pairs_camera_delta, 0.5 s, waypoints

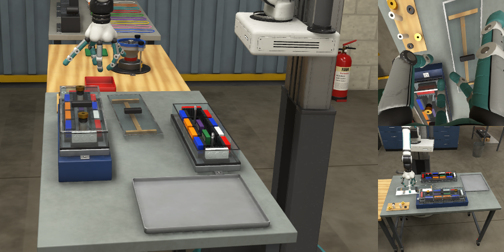R -295 -205 2115, -6 91 42, 60 37 -71, 47, tips 0 -38 147, 109 -35 133, 16 22 147, -16 23 147, -112 -37 129. Base. Camera 1583, 5 -94 -35

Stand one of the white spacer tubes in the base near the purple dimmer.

position x=-71 y=-3 z=+34 rotation rx=-3.3 ry=+14.9 rz=+6.1 grip=-16 thumb thumb_x=+0 thumb_y=+14 thumb_z=+0 index index_x=+4 index_y=-1 index_z=-4 middle middle_x=-3 middle_y=-4 middle_z=-1 ring ring_x=+3 ring_y=-5 ring_z=-1 little little_x=+0 little_y=+0 little_z=+0 | base forward=+0 left=+0 turn_left=+0.0
